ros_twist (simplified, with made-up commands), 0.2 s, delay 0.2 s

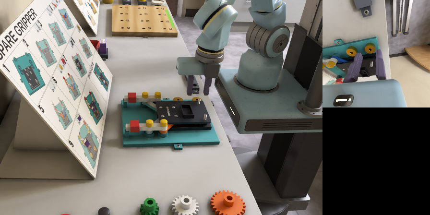R 350 303 900, 0 0 -100, -100 0 0, 33. Camera 583 1030 1337, -14 -82 -55, -99 12 7

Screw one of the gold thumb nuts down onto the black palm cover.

twist: {linear: {x: 0.001, y: 0.002, z: -0.015}, angular: {x: 0.00, y: 0.00, z: 0.00}}
gripper: {position: 0.033}
